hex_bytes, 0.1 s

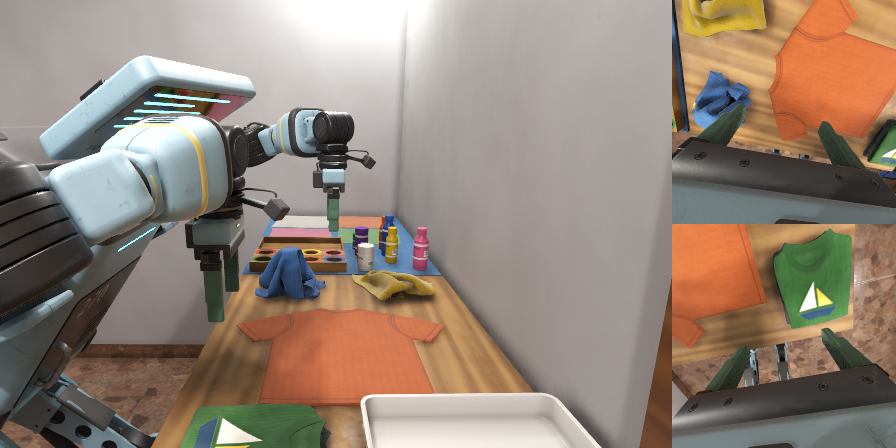R -156 248 611, 2 100 0, 3 0 -100, 100. L -4 218 1008, 1 100 0, 5 0 -100, 102. Base. Camera 455, 0 22 98, 100 -2 0

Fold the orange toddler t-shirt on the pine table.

8287BA84480C83D80022F7488498658058117B6216800800800
